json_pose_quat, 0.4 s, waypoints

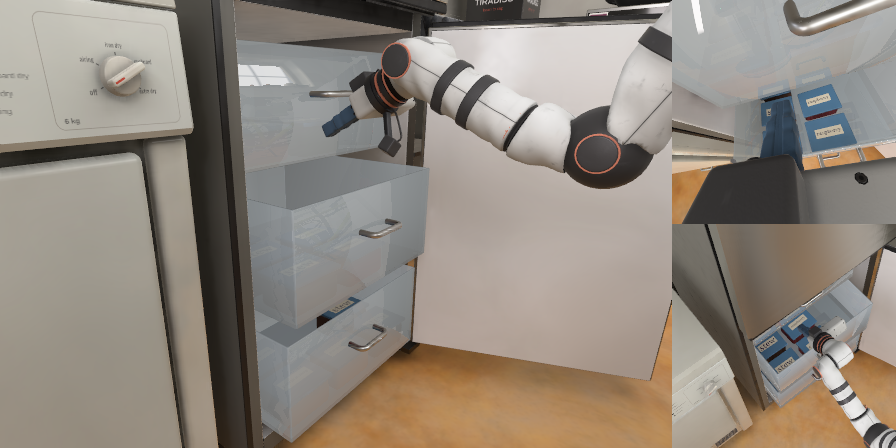R 617 -240 650, 87 0 -50, -1 -100 0, 0. Camera 123 357 724, 60 -74 -31, -78 -63 0
{"arm": {"position": [0.617, -0.240, 0.650], "rotation": [0.001, 0.866, -0.002, 0.500], "gripper": 0.000}}

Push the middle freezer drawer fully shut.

{"arm": {"position": [0.532, -0.240, 0.609], "rotation": [0.001, 0.881, -0.001, 0.474]}}
